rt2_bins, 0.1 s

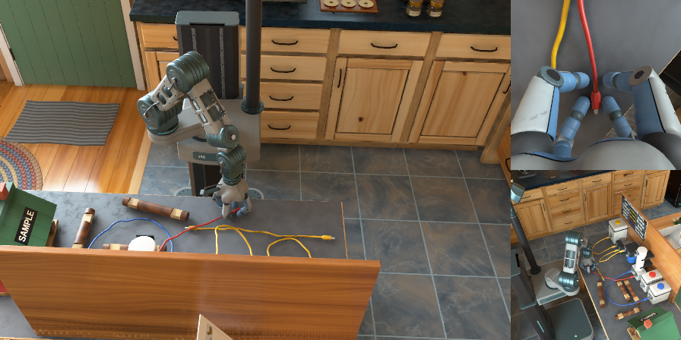R 352 99 18, 0 -1 -100, -94 34 -1, 33, tips 0 -26 158, 27 0 157, 0 26 158, -27 0 157. Base. Camera 1458 169 1401, -68 0 -73, -1 100 1

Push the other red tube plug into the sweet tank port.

0 128 128 128 128 128 128 218 128 130 128 128 128 128 128 128 128 128 128 128 128 128 128
